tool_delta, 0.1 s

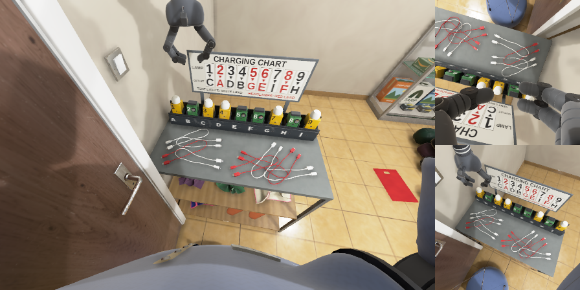R -95 272 599, 1 100 0, -100 1 -3, 38, tips 0 -33 159, 15 27 160, -15 27 160. Base. Camera 723, 0 79 62, 100 0 0

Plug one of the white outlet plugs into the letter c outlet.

R507484540501501490495t500502501i500498499m500498499 B500500500
